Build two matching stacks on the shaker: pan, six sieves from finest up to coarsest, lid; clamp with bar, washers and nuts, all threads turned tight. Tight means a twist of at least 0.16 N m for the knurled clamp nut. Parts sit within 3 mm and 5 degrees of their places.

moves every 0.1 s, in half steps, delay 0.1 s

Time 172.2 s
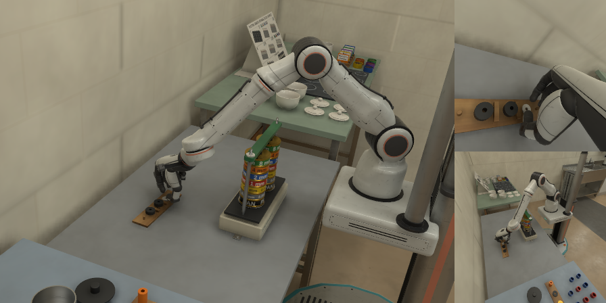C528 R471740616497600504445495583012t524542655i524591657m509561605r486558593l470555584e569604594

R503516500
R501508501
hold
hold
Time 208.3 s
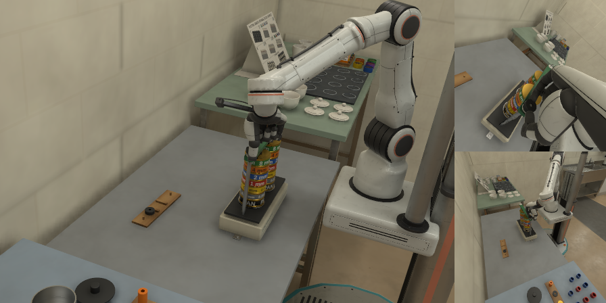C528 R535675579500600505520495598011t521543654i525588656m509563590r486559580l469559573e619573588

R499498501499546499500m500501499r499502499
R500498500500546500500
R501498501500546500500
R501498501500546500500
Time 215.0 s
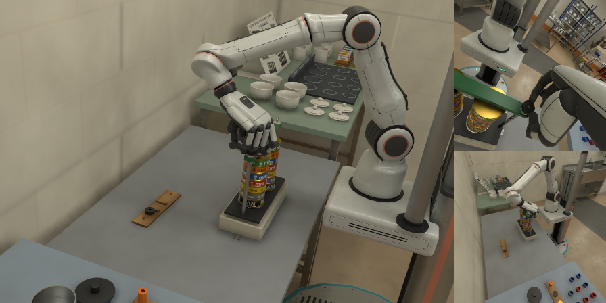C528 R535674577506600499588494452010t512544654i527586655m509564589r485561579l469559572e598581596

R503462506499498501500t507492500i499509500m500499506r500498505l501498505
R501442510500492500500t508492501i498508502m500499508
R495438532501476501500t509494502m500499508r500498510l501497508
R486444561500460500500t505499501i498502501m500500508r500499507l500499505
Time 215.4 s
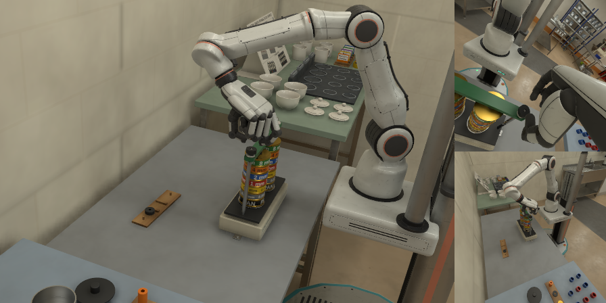C528 R534665579505600499590495457020t519537654i525594655m509563596r486559584l469557576e599580596

R475468577501452499500m500499508r500500505l500500504
R461498580501448499500r500500503l501500502
R449524574501442499500t501501500r500500503l501500502
R442540564504438499500m500500502l501500502
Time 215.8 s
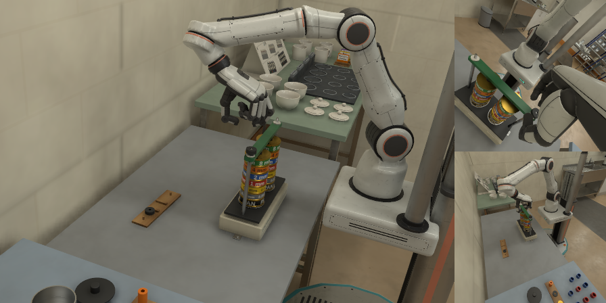C528 R527660595505600499600495492020t523537654i524595656m509562604r486558591l469556582e594582597

R441548549504438499500m500500501r500499502l500500502
R440550533503440500500
R440550522503440503500l501499501
R440552513503438503500l501499501
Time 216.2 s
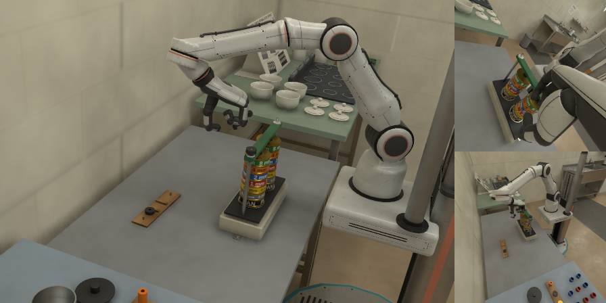C528 R514671604506600502593494536020t524537654i524595656m509562605r486557594l469556584e584589595

R442550506501440501500
R439550500500440503500
R441550496501440504500
R442550492501438504500
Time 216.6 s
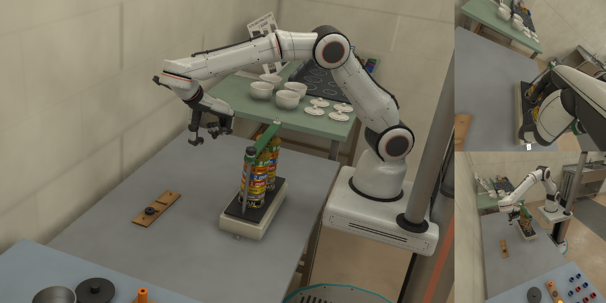C528 R499684605505600504564494576020t524537654i524595656m509562605r486557594l470555585e578595590

R441550488500438503500
R441550485499438504500
R442550484499440504500
R442550481500440503500
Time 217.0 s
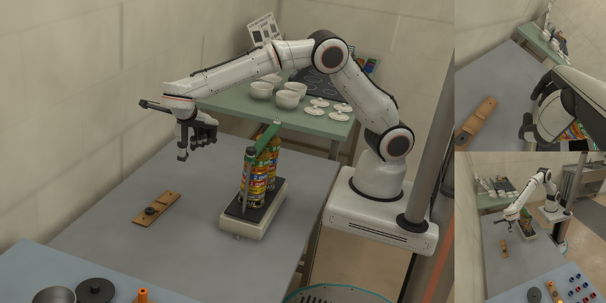C528 R486695602502600505525494597020t524537654i524595656m509562605r486557594l470555585e577597586

R441554479500440503500
R442556478499440504500
R444560476499440504500
R442566475499438504500
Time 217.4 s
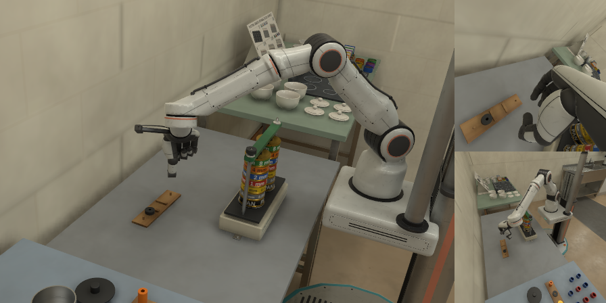C528 R474706598500600505487495599020t524537654i524595656m509562605r486557594l470555585e575598584

R445576475497440503500
R454580478497444503500
R469580483499450504500
R480576488499458504500
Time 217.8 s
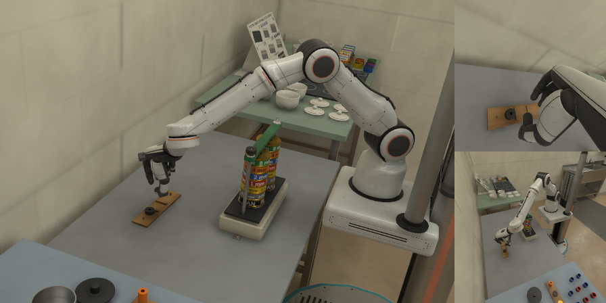C528 R462724593499600505443495582020t524537654i524595656m509562605r486557594l470555585e570604584

R492564494499470504500
R497548497499480504500
R503528497
R501510499499496501500
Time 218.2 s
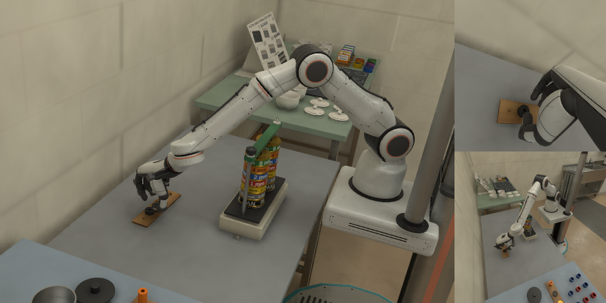C528 R461735592497600504431495572020t524537654i524595656m509562605r486557594l470555585e568607585

hold
R503498500
hold
hold
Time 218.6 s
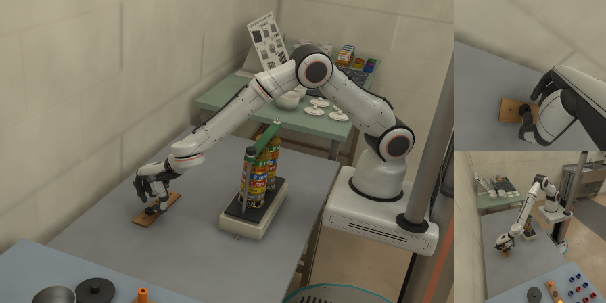C528 R461736592497600504431495572020t524537654i524595656m509562605r486557594l470555585e568607585

hold
hold
R503496500
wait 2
R503502500
R503514500
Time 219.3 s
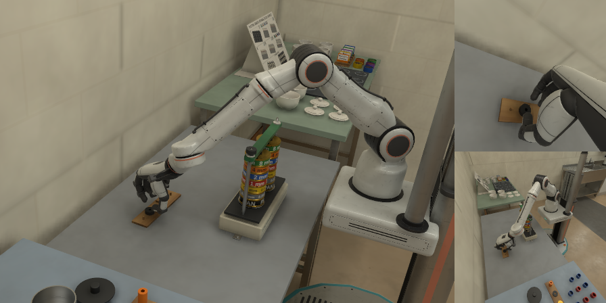C528 R461736592497600504431495572020t524537654i524595656m509562605r486557594l470555585e568607585

R503526500
R503528500
R503522500
R503512500
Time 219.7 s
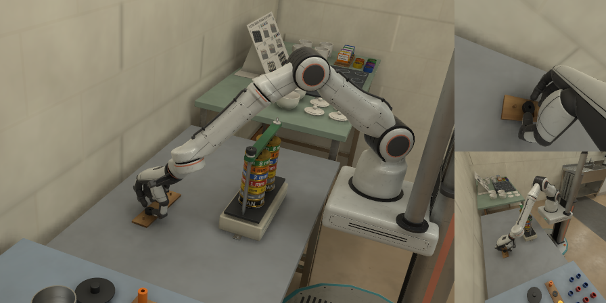C528 R461740592497600504431495572020t524537654i524595656m509562605r486557594l470555585e566609585

R501506501
hold
hold
hold
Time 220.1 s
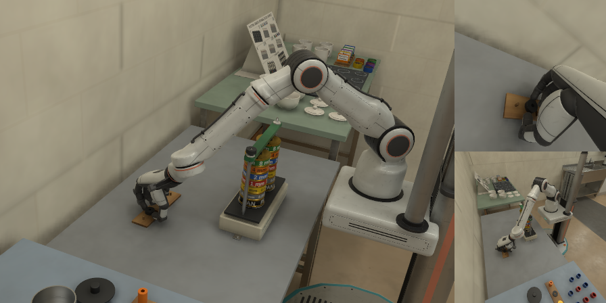C528 R461743592497600504431495572020t524537654i524595656m509562605r486557594l470555585e565611585

Rt500505500i500496500
hold
Ri500496500
Rt500502500i500495500
hold
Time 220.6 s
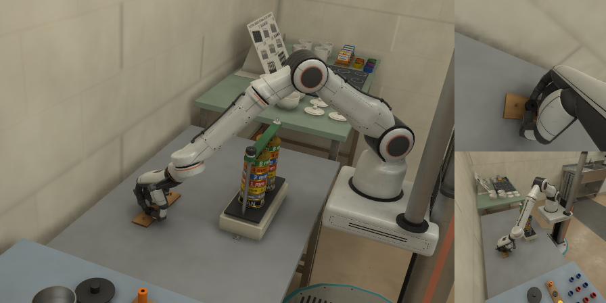C528 R461743592497600504431495572014t524542655i524592656m509562605r486557594l470555585e565611585

Rt500497500i500499500
Rt500502498i500498498m500500499r500500499l500500499
Rt501506497i501494497m500500495r500500496l501500496
Rt501509497i502491496l501501496
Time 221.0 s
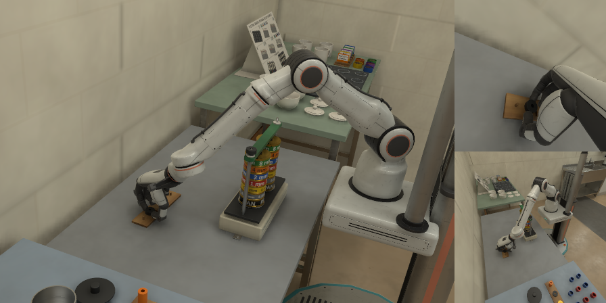C528 R461743592497600504431495572014t524541654i525590656m509561605r486557594l470555584e565611585

Rm500500495r500500496l501501496
Rt501509498i501491497m500500495r500500496l501501496
Ri501491497r500500496
Rt501510497m500500496r500501496l501501497
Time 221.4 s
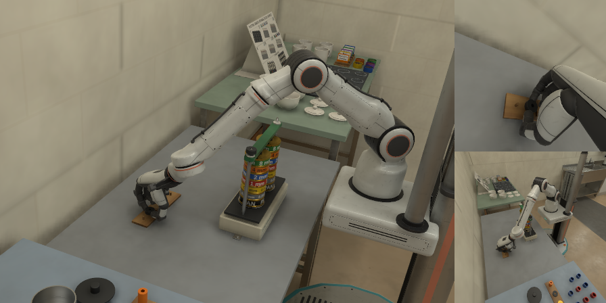C528 R461743592497600504431495572011t524543654i525588655m509562599r486557588l470556579e565611585

Rm500500496r500501496l500501497
hold
R504482501m500500496r500501496l500501497
R504452501500502500500
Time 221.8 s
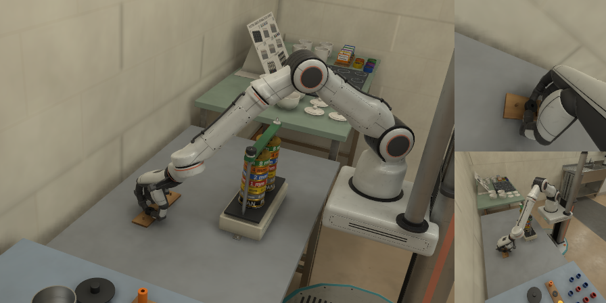C528 R461743592497600504431495572011t524543654i525588656m509562593r486558583l470558575e566610585

R513422507500508500500m500501497r499501497l500501498
R531402515500514500500
R550394526500520500500m500502498r499502499l500501499
R566398534501526499500
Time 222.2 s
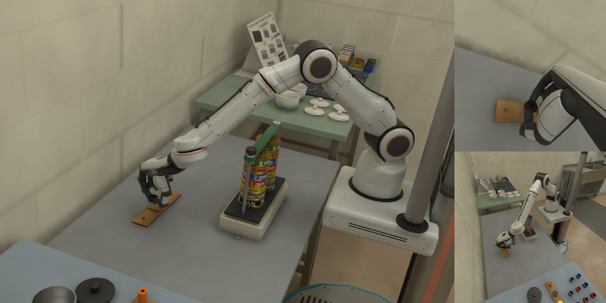C528 R465725594496600504436494577011t524543654i525588656m509563590r486559580l469559573e576598586

R574406539500528497500
R580408542500530497500r500502499
R583412542500532497500
R584414544501534496500
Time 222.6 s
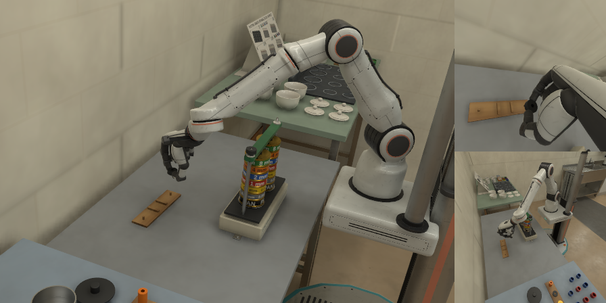C528 R479707601496600504452494587012t524543654i525588656m509564589r485560580l469560572e587588589

R586416545501534496500
R586416545501536496500
R586418545501536496500
R588418548501536496500
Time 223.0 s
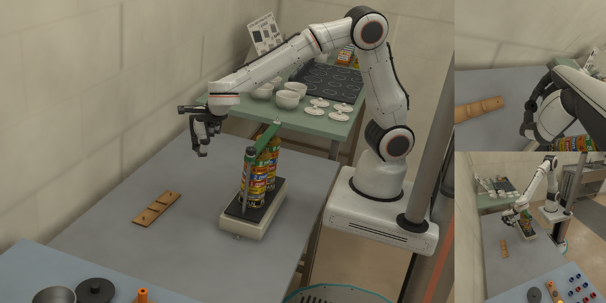C528 R497689611498600505475495597012t524543654i525588656m509564589r486561580l469560572e602579593

R591420548500536497500
R591424548500536497500
R594426548501536496500
R595434550500534494500
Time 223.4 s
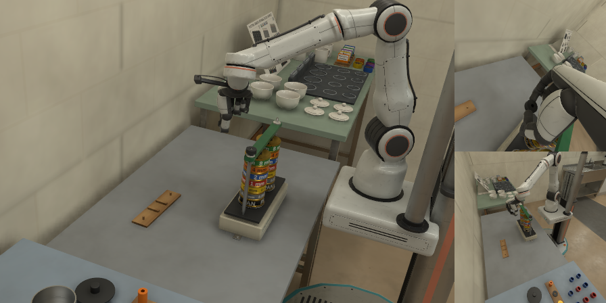C528 R516671621499600505501495600012t524543654i525588656m509564589r486561580l469560572e618573596

R600444554501534496500
R604456555501532496500
R607474555501530496500
R604496555501526496500
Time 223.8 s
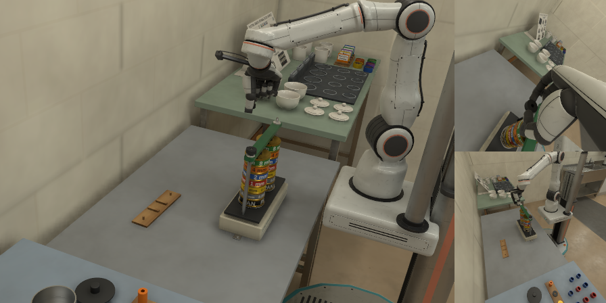C528 R537659632500600504525496597012t524543654i525588656m509564589r486561580l469560572e634571598

R590520547501522496500
R570542535501518496500
R542548523501512496500
R520544512501508496500
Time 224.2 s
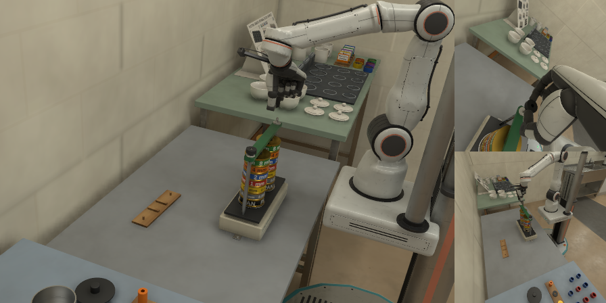C528 R556663641502600503541496591012t524543654i525588656m509564589r486561580l469560572e645571598

R507528504
hold
R501502501
hold
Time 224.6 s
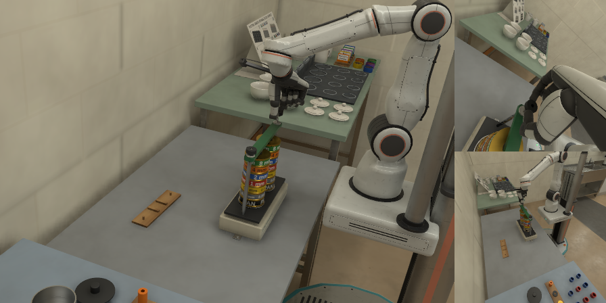C528 R559669643503600504544495590012t524543654i525588656m509564589r486561580l469560572e643571598

hold
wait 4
R499502501
R499504501
R500508500
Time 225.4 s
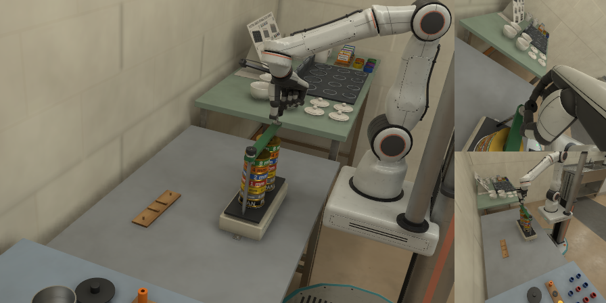C528 R559670643504600504544495590012t524543654i525588656m509564589r486561580l469560572e643571598

R503508500
R503510500
R501510501
R501510501
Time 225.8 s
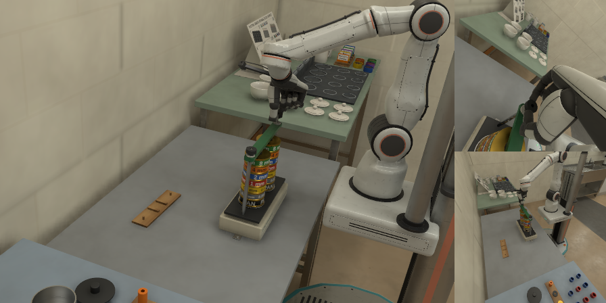C528 R559672643504600504544495590012t524543654i525588656m509564589r486561580l469560572e642571598

R501510501
R500510500
R500508500
R501498501
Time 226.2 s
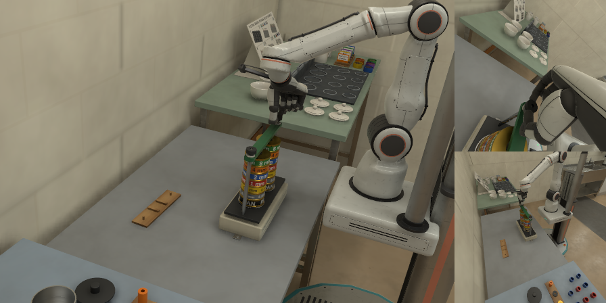C528 R559674643504600504544495590012t524543654i525588656m509564589r486561580l469560572e641571598

hold
R500500500
hold
hold
hold
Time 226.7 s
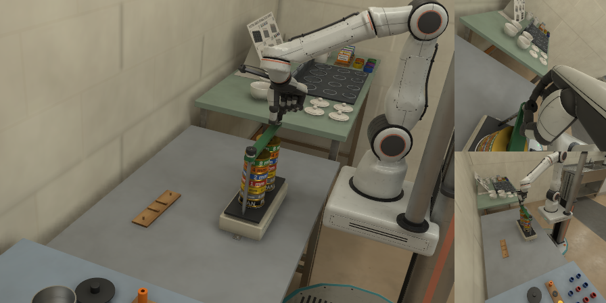C528 R559674643504600504544495590013t524542654i525590656m509564589r486561580l469560572e641571598

Rt501508497i501492497
Rt501503499i501496499
Rt500499500i500501500
Rt500499500
Rt500498500i500502500
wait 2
Rt500499500
Rt499500500
R516498493501500501500t500501500
R531496484t500501500
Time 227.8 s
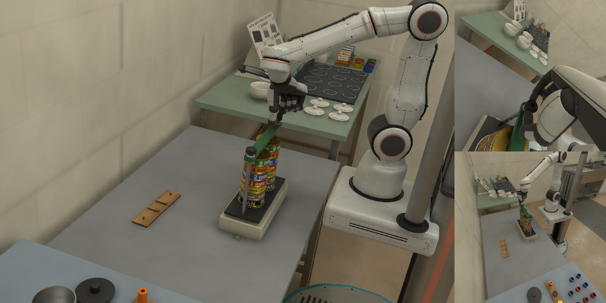C528 R559674642503600504544495590016t524540654i525591657m509564589r486561580l469560572e642571598

R523496498500500503500r501500500l499500500
R497498523i499501499m500499503r501499502l500499502
R468500531i499501500m500499508r501496505l500498505
R452500522m500499508r500496505l501499504
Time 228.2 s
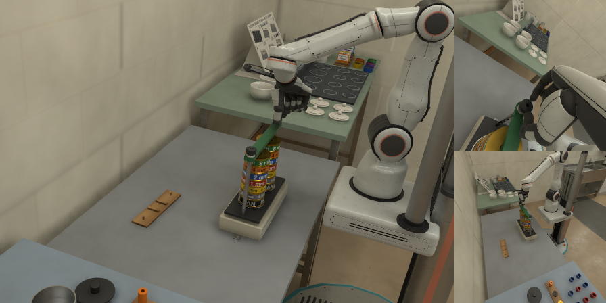C528 R561673644502600504544495590018t522538654i524592656m509563590r487560581l468559573e645571598

R463502502t504504500m500499508r499497504
R489502480t503503500m500499504r499499503l501500502
R522498471t501501500m500499504r500500503
R546498475t499500500m500500504r500500503l501497505
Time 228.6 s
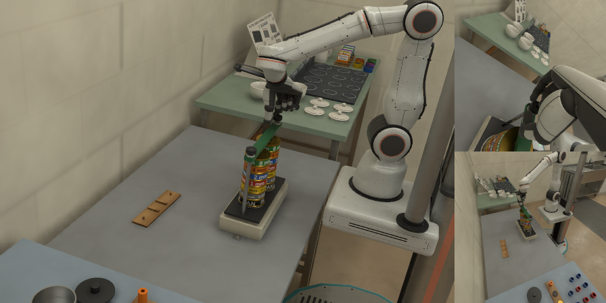C528 R556673642502600505544495590016t525541655i524595657m509562600r486557587l469558578e640571598

R545500492r500500503
R527498513r500500503l501498504
R491498528m500500502r500500503
R463500531r500500503l500500502
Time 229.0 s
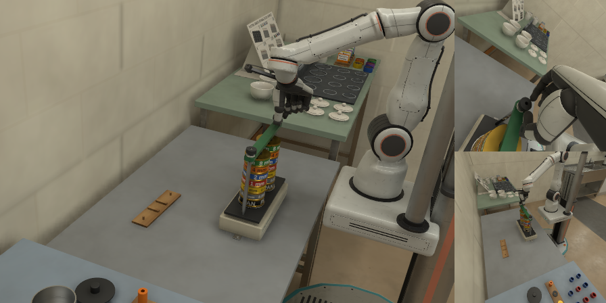C528 R562673642502600504544495590015t524541655i524593657m509562603r486557590l470555582e646571598

R454500516t502501500
R465502498r500501502
R498502477t502503500
R529500467t501501500m500500501l501500501
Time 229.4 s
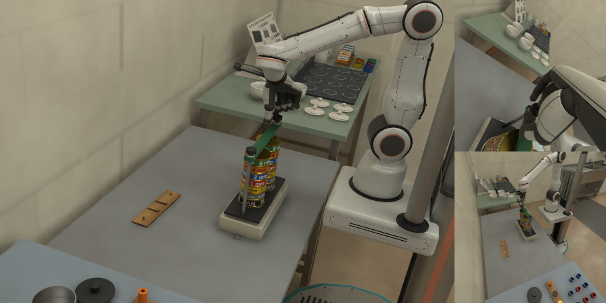C528 R554674644503600504544495590016t524540655i524593657m509561604r486557593l469555584e638571598

R547498480
R547498497
R517498517t500499500
R482498534
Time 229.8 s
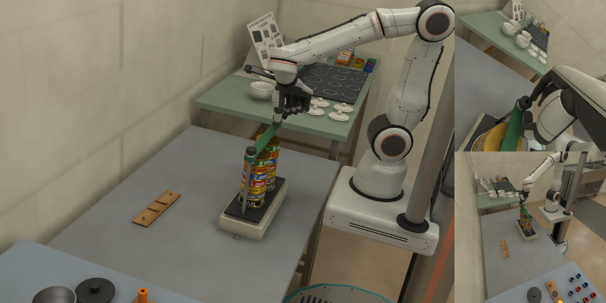C528 R562673642501600504544495590015t525541655i524593657m509561605r486557594l470555585e646571598

R460500528
R453500512
R475502491t502505499
R505502473
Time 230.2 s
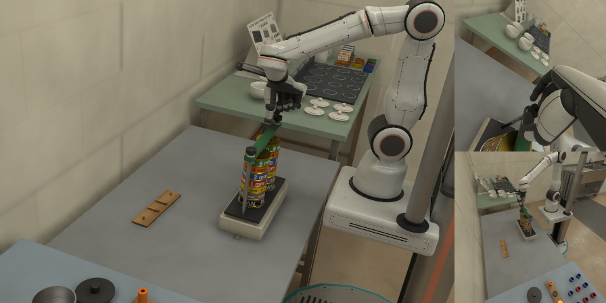C528 R555673645503600504544495590016t524539655i524593657m509561605r486557594l470555585e639571598

R534500469501500501500t500501500
R550498482
R538500502
R510498524
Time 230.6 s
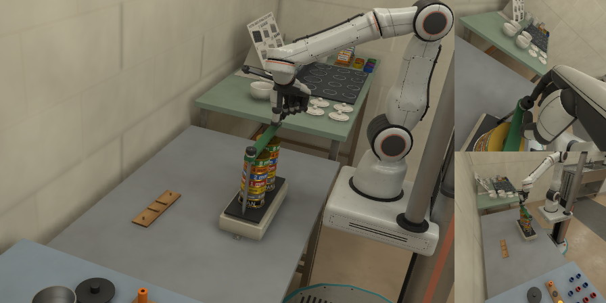C528 R562674640502600505544495590015t525541655i524593657m509561605r486557594l470555585e644571598

R477498531
R454500525
R457500508
R479502487t502504499
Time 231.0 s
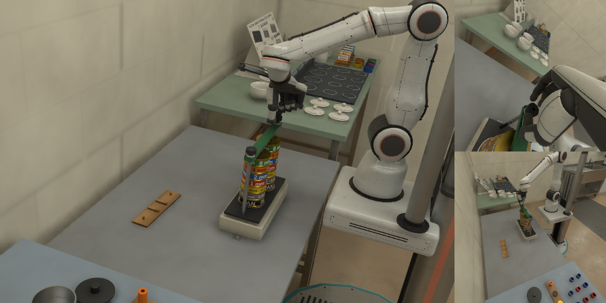C528 R555674645503600505544495590016t524540655i524593657m509561605r486557594l470555585e638571598

R513500471
R541500471
R547500488t499500500i500498499
R535498508t500499500
